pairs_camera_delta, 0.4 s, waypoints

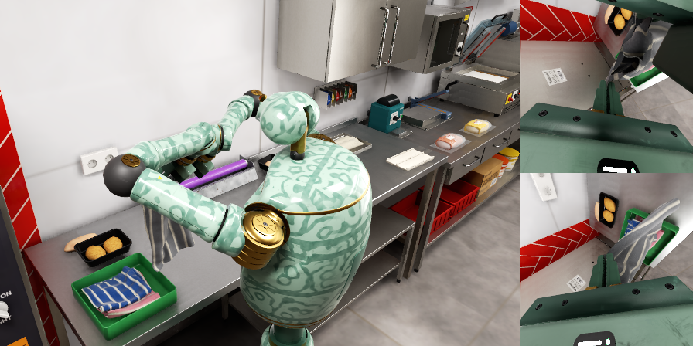R -265 8 1368, -70 53 47, 64 76 11, 4. L -307 23 1261, -71 56 43, 65 75 10, 2. Base. Camera 1105, 3 -88 -48

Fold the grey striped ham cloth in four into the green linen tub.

R: position x=+0 y=+0 z=-1 grip=+1 | L: position x=+1 y=+0 z=-1 rotation rx=+0.5 ry=+0.0 rz=+0.2 grip=-1 | base forward=+0 left=+0 turn_left=+0.0
